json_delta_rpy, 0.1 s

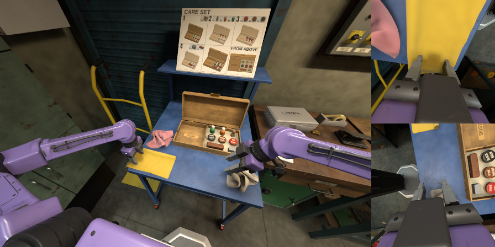R 405 -77 960, 0 50 -87, 100 2 1, 43. L 396 358 834, 0 0 -100, -100 -2 0, 54. Base. Camera 129 22 1411, 70 20 -69, 27 -96 0

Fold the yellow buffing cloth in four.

{}
